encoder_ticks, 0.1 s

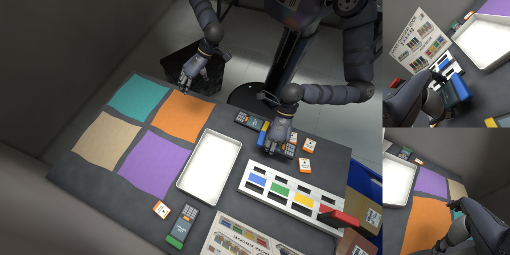R joints 85 13 -91 83 -130 76 -104, 623 22 200, 0 0 -100, 100 0 0, 96, tips 15 -12 123, 21 106 124, 4 106 125, -13 107 122, -28 104 102. L joints 14 44 -16 111 14 -90 50, 506 390 97, -6 12 -99, -86 -50 -1, 63, tips 15 -8 125, 24 -86 125, 6 -86 125, -10 -43 56, -22 -42 51. Torso joints 743. Base. Camera 942 512 891, -23 -42 -88, -82 58 -6
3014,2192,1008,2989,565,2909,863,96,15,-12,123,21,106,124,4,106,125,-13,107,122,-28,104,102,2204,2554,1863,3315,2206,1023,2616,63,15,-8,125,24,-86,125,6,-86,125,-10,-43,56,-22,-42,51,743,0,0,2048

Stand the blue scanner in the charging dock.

3014,2193,1008,2990,565,2909,863,96,15,-12,123,21,106,124,4,106,125,-13,107,122,-28,104,102,2215,2542,1914,3324,2230,993,2660,48,15,-22,123,23,-77,125,6,-78,124,-11,-43,55,-22,-42,51,743,0,0,2048
